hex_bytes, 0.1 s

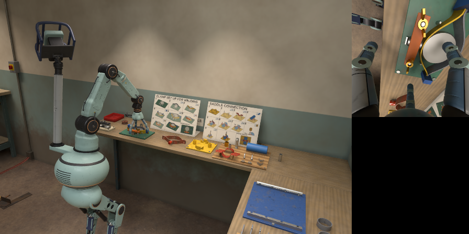R -283 772 1937, 0 100 2, 63 -1 77, 142, tips 0 -82 147, 70 40 147, -71 41 147. Base. Camera 1685, 1 32 95, 100 -3 0

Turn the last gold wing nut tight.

80785678E7B37FC7FF00F800800800800800800800800800800800800
